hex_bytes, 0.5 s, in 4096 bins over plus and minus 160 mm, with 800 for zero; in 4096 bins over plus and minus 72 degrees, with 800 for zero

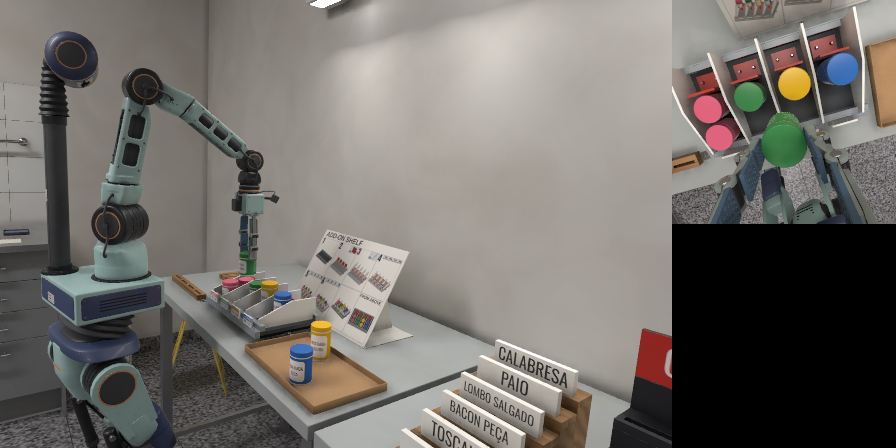R -259 301 1389, 1 100 0, 57 -1 -82, 52. Base. Camera 1382, 1 14 99, 100 -5 0

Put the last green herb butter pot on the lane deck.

7CD5D5B468027F77E0A40800800800
